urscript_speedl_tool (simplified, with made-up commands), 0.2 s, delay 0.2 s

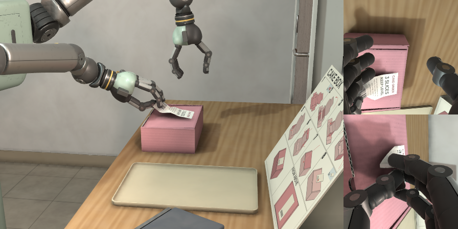R -45 391 1373, 89 44 15, 45 -89 -8, 0, tips 0 -5 144, 23 -5 143, 0 7 147, -23 -6 142. L 60 328 1496, 14 99 -2, 98 -15 -15, 65, tips 0 42 145, 23 -41 147, 0 -40 147, -23 -41 146. Base. Camera 508, 0 30 95, 100 2 0

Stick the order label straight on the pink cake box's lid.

right: speedl(in_tool([0.000, 0.000, 0.000, 0.00, 0.00, 0.00]), a=5)
right: rq_move(255)
right: set_thumb([0.000, 0.000, 0.000])
right: set_index([0.000, 0.000, 0.000])
right: set_middle([0.000, 0.000, 0.000])
right: set_ring([0.000, 0.000, 0.000])
left: speedl(in_tool([-0.211, 0.061, 0.080, 0.00, 0.00, 0.00]), a=5)
left: rq_move(123)
left: set_thumb([0.000, 0.000, 0.000])
left: set_index([0.000, 0.000, 0.000])
left: set_middle([0.000, 0.000, 0.000])
left: set_ring([0.000, 0.000, 0.000])
set_base([0.000, 0.000, 0.00])
